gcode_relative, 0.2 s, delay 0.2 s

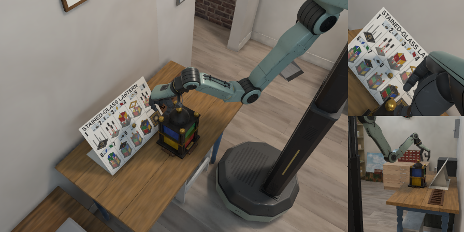R 493 470 272, 0 0 -100, 97 24 0, 20, tips 19 29 148, 20 83 150, 8 53 90, -13 48 79. Base. Camera -16 1113 1285, 34 -51 -79, -82 -57 1

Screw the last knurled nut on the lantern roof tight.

G91 G1 X0.3 Y0.0 Z0.4 A0.0 B0.0 C0.0 S20.8
M100 (index) 0.1 1.5 0.5
